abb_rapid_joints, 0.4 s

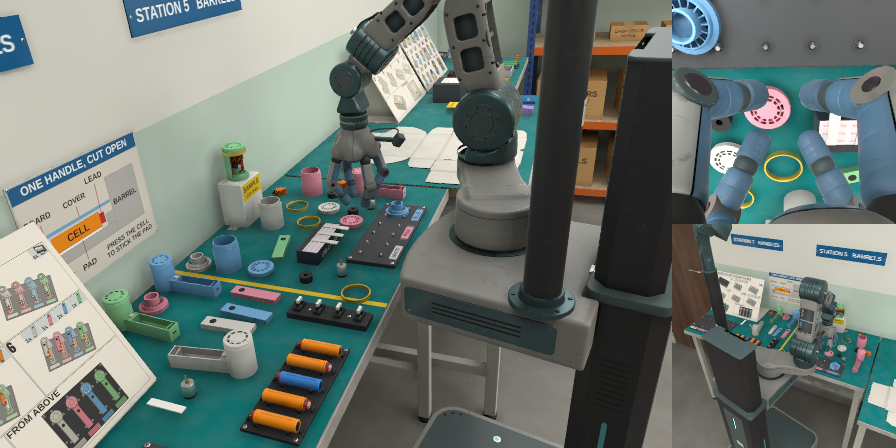R joints 64 -72 5 134 0 41 -47, 403 -111 88, 0 0 -100, 57 82 0, 40, tips 0 -29 157, 29 0 157, 0 30 157, -29 0 158. Torso joints 574. Base. Camera -200 849 592, 51 -73 -45, -84 -54 -8
MoveAbsJ [64.2,-72.3,5.4,134.0,0.1,40.7,-47.1], vmax, fine, tool0;
g_MoveTo 40.1;
Set_thumb [0.0,-29.3,157.4];
Set_index [29.4,0.0,156.9];
Set_middle [0.0,29.9,157.0];
Set_ring [-29.1,0.0,157.6];
Set_torso [574.1];
Set_base [0.0,0.0,0.0];

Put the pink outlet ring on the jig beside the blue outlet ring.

MoveAbsJ [50.7,-72.8,8.9,126.2,0.3,45.0,-32.5], vmax, fine, tool0;
Set_thumb [0.0,-29.2,156.6];
Set_index [29.5,0.0,156.8];
Set_middle [0.0,30.0,157.0];
Set_ring [-29.8,0.0,156.7];
Set_base [0.1,0.0,0.0];
